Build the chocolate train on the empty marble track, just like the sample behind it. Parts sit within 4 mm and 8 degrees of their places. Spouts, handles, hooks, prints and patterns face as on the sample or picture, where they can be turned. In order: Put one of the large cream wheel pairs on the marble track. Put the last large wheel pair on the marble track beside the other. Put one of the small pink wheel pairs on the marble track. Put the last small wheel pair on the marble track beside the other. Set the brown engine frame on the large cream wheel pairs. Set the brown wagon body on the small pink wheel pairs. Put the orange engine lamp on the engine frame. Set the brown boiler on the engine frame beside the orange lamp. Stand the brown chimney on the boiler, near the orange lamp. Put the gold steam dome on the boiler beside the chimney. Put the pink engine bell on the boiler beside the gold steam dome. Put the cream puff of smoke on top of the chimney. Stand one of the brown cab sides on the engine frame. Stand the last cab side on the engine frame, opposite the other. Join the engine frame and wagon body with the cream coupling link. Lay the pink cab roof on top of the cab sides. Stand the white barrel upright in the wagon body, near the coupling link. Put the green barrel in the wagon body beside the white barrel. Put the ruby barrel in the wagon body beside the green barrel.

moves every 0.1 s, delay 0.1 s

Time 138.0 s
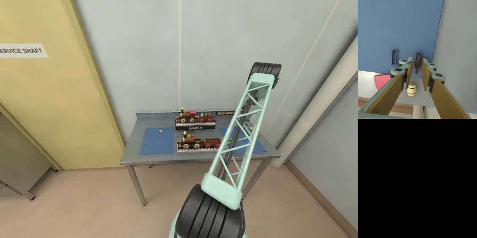C535 R662682488500600500491500600022e604541402

R500501500500499500478
hold
R500500500500500500500
hold
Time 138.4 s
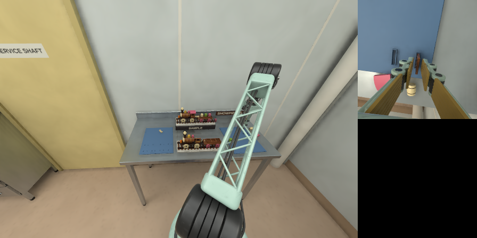C535 R662682488500600500490500600017e604541402

hold
hold
hold
hold
R500493500
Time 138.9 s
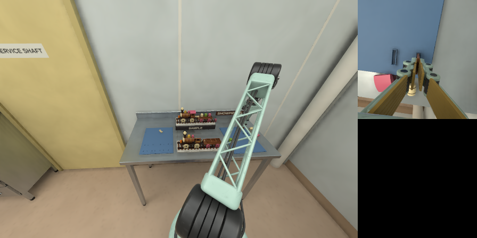C535 R662682488500600500490500600005e604541402

R498486499
R488481495
R476481491
R463482485
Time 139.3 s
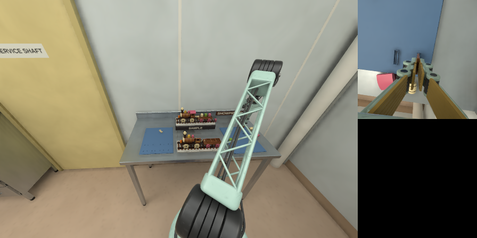C535 R660677487500600501490499600005e602536400

R455486481499501500500
R451491479
R450492479
R450493479
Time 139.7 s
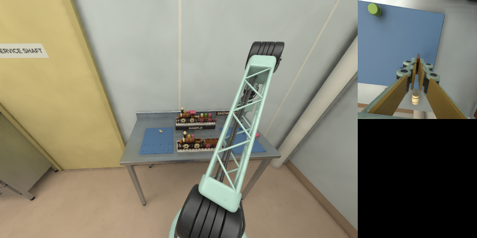C535 R641671479502600502491498600005e591517395

R450494479
R450495479498501502500
R450495479
R450494479
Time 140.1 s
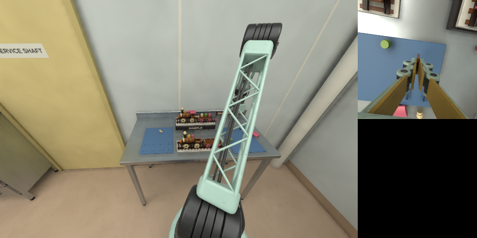C535 R619668470502600502492498600005e578504391

R450494479
R449494479
R450495479
R450494479
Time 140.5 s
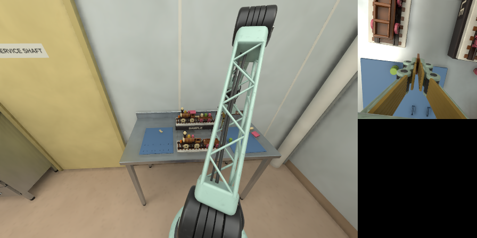C535 R597666460502600502492499600005e565493386

R450494479498501502500
R450495479
R450495480
R449495480
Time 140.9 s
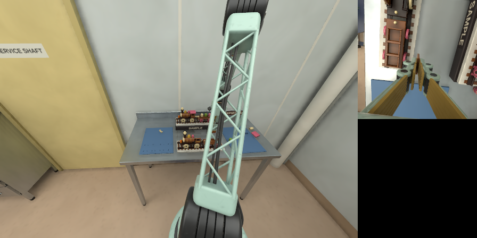C535 R575663451502600501493499600005e553484381

R449495479
R451497480499501502500
R454499481
R462502485
